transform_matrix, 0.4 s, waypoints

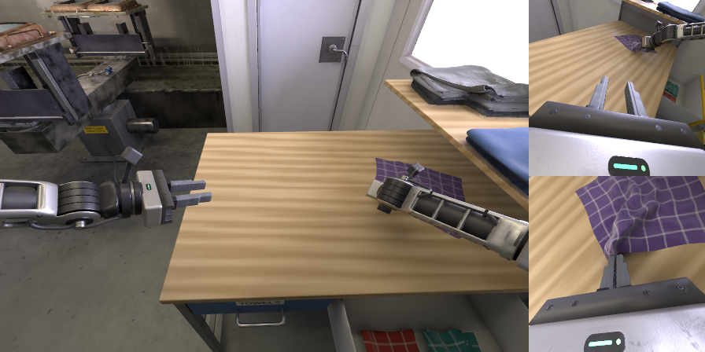R 571 -375 851, 57 -41 -71, -59 -80 -1, 2. L 456 135 1005, 46 -82 -35, -87 -49 0, 31. Base. Head 0 43. Camera 123 0 1361, 73 0 -68, 0 -100 0
right matrix: 0.571 -0.594 0.567 0.571 -0.426 -0.805 -0.413 -0.375 0.702 -0.006 -0.712 0.851; gripper: 0.002
left matrix: 0.168 -0.870 0.463 0.456 -0.304 -0.492 -0.816 0.135 0.938 -0.004 -0.347 1.005; gripper: 0.031
base: 0.000 0.000 0.000
head: -0.002 0.750

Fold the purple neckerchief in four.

right matrix: 0.594 -0.506 0.626 0.571 -0.352 -0.863 -0.363 -0.305 0.723 -0.005 -0.691 0.881; gripper: 0.000
